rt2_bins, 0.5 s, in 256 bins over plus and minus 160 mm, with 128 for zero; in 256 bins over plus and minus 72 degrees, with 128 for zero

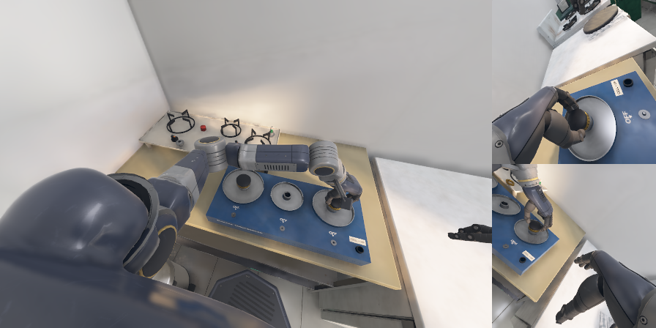R 368 -350 225, 0 0 -100, 94 34 0, 96, tips 15 -12 123, 21 106 124, 4 106 125, -13 107 122, -28 104 102. L 470 -113 111, 1 -2 -100, -54 84 -3, 40, tips 15 -18 124, 24 -73 125, 6 -73 125, -10 -43 56, -22 -41 51. Base. Head 28 50. Camera 101 35 610, 56 30 -77, 47 -88 0

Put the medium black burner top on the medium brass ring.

0 128 128 128 128 128 128 0 128 128 128 128 128 128 128 128 128 128 128 128 128 128 128 128 128 126 128 128 128 146 127 145 131 129 119 129 128 118 130 128 128 128 128 128 128 128 128 128 128 128
